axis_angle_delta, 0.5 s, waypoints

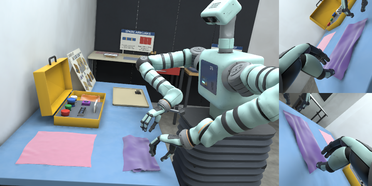R 379 86 54, 30 13 -94, 81 49 33, 22, tips 12 22 105, 18 57 105, 3 57 105. L 376 300 54, 30 -13 -94, -82 47 -33, 22, tips 13 -22 104, 18 -56 105, 4 -57 105. Base. Camera 585 1015 488, -15 -95 -28, -99 13 11

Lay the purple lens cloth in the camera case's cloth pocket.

right position: 0.6 -0.8 2.0; rotation: -0.15 0.31 0.94 23.1; thumb: 0.0 0.0 0.0; index: 0.0 0.1 0.1; middle: 0.0 0.0 0.1
left position: 0.6 0.8 2.0; rotation: 0.16 0.31 -0.94 22.9; gripper: 2.3; thumb: 0.0 0.0 0.0; index: 0.0 0.0 0.0; middle: 0.0 0.0 0.0
base: 0.0 0.0 0.0
